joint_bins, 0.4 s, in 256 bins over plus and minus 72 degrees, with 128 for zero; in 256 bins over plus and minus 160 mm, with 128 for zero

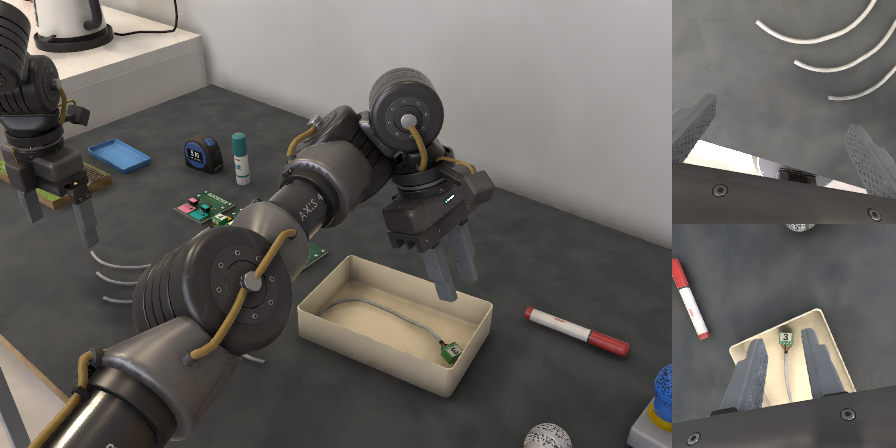R joints 93 -4 -39 9 60 -112 -135, 724 -312 149, 4 -34 -94, -98 18 -11, 30. L joints 124 18 -126 80 -72 35 147, 600 233 106, 0 0 -100, 0 -100 0, 110. Torso joints 547. Camera 153 -529 619, 70 46 -55, 54 -84 -2

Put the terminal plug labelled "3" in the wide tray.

133 126 123 117 143 125 110 71 128 128 128 128 128 128 128 255 128
